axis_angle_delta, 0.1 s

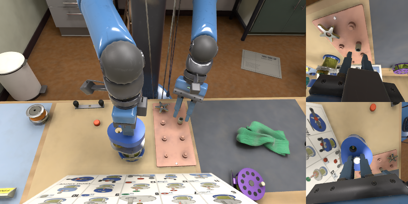R 538 24 146, 0 0 -100, -100 -4 0, 20. L 423 178 63, 44 -13 -89, 29 96 0, 30. Base. Camera 797 95 600, -61 -3 -79, -10 99 4

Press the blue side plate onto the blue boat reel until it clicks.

right position: 0.0 0.0 -2.6; rotation: -0.76 -0.65 0.06 0.2; gripper: 1.4
left position: 0.0 0.1 0.0
base: 0.0 0.0 0.0
